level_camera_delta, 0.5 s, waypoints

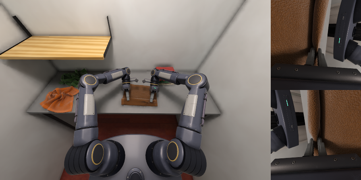R 129 636 385, -18 66 -73, 3 75 66, 10. L -60 636 401, 11 65 -75, -3 -75 -66, 8. Base. Head 0 52. Camera 1467, 0 79 61, 100 0 0

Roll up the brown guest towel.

R500498492502500500514 L500497496503500500516 B500499500 E501499
